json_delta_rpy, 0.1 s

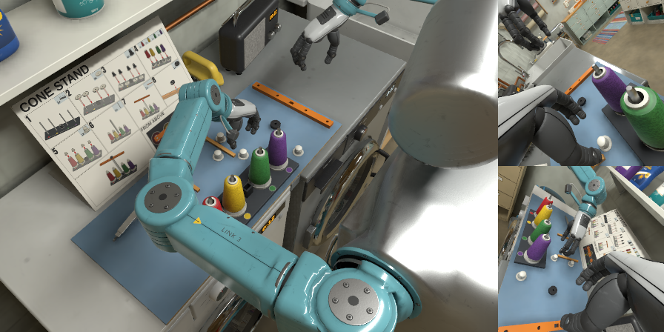R 446 -307 213, 1 0 -100, 57 82 0, 51, tips 15 14 124, 22 80 125, 4 80 125. L 498 -83 98, -1 0 -100, 3 100 0, 52, tips 15 -13 125, 21 -80 126, 4 -80 125. Base. Camera 64 435 859, 38 -47 -79, -78 -62 0

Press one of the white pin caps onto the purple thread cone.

{"right": {"grip": 0.54}, "left": {"position": {"x": 1.2, "y": -1.5, "z": -9.3}, "rotation": {"roll": 0.0, "pitch": -0.2, "yaw": 0.3}}}
